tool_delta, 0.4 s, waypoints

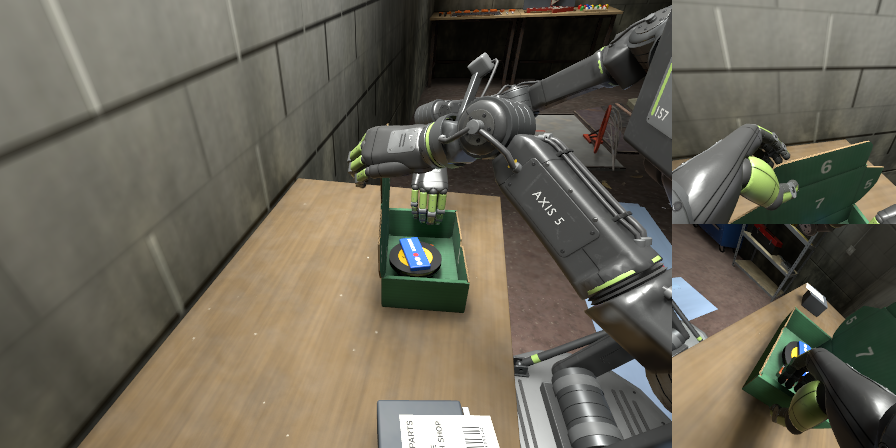R 199 489 737, 0 100 -1, -17 -1 -98, 30, tips 15 24 124, 21 69 125, 4 70 126, -13 70 122, -28 73 110. L 59 274 562, -7 75 66, 96 23 -16, 31, tips 15 -24 124, 21 -69 125, 4 -70 125, -13 -71 122, -27 -72 109. Base. Camera 1356, -4 56 83, 100 6 0

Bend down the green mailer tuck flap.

R500500502500500500501t500500500i500500500m500500499r500500500 L500500501500500500501t500500500i500500500m500501500r500500500l500500500 B500500500
